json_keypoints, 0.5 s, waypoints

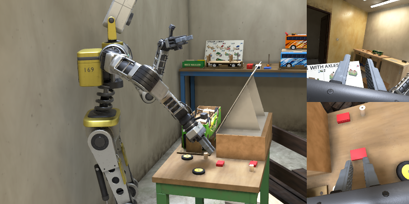R 455 -345 64, 60 -22 -77, -35 -94 0, 21. L 410 96 505, 53 -82 22, -83 -55 -7, 31. Base. Camera 201 -2053 665, 1 98 -22, 100 -2 -4
{"right": {"points": [383.0, -318.4, 156.2, 462.1, -326.1, 63.9, 447.5, -364.7, 63.9]}, "left": {"points": [347.0, 194.9, 479.2, 389.2, 82.3, 503.5, 431.5, 110.5, 507.2]}, "base": [0.0, 0.0, 0.000]}

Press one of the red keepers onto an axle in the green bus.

{"right": {"points": [400.2, -324.7, 133.6, 485.6, -316.6, 41.4, 457.7, -388.3, 41.3]}, "left": {"points": [347.0, 194.9, 479.2, 389.2, 82.3, 503.5, 431.6, 110.6, 507.2]}}
